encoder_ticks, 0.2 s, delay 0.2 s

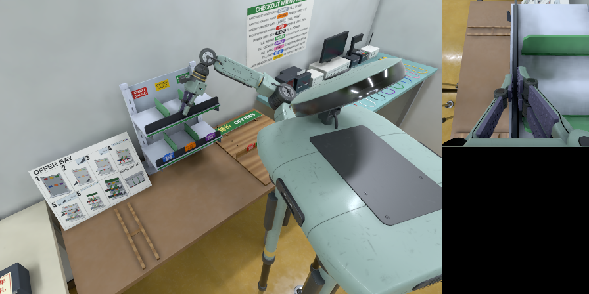R joints 20 111 -64 81 -51 89 -35, 639 334 387, -19 54 -82, 94 34 1, 6. Torso joints 615. Base. Camera -297 410 983, 73 -18 -66, -28 -96 -5
2274,3306,1320,2971,1472,3062,1655,6,615,0,0,2048

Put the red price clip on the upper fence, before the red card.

2262,3332,1333,2932,1485,3088,1657,25,615,0,0,2048
